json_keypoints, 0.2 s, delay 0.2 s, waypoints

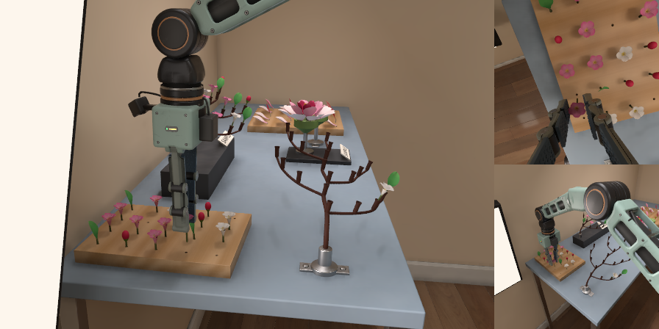R 671 -74 92, 2 0 -100, -5 -100 0, 25. Base. Camera 472 582 401, 14 -94 -31, -99 -15 1
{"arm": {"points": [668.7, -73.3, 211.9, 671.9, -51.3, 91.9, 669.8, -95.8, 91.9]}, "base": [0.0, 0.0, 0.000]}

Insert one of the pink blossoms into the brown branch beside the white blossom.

{"arm": {"points": [628.1, -85.6, 275.3, 641.9, -60.6, 156.8, 629.5, -101.4, 154.5]}, "base": [0.0, 0.2, 0.000]}
